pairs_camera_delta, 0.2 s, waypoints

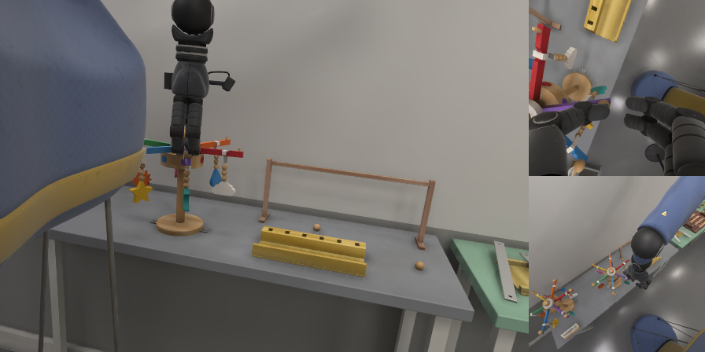R -155 -49 791, -9 96 26, 8 27 -96, 21, tips 0 -22 157, 15 22 160, -15 22 161. Base. Camera 404, 9 -96 -26

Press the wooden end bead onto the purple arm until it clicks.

position x=-1 y=+14 z=+3 grip=+2 thumb thumb_x=+0 thumb_y=-1 thumb_z=+2 index index_x=+0 index_y=+0 index_z=+0 middle middle_x=+0 middle_y=+0 middle_z=+0 | base forward=+0 left=+0 turn_left=+0.0
